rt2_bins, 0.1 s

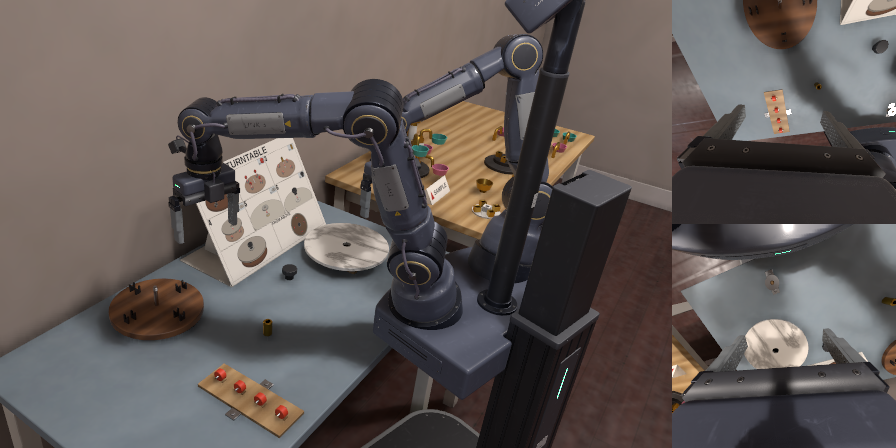R 305 52 250, 0 0 -100, 0 100 0, 110. L 342 520 328, 0 0 -100, 0 -100 0, 110. Base. Camera -586 1054 963, 63 -60 -50, -66 -75 7

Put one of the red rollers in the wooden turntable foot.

0 128 128 128 128 128 128 0 125 128 124 128 128 128 0 128 128 128
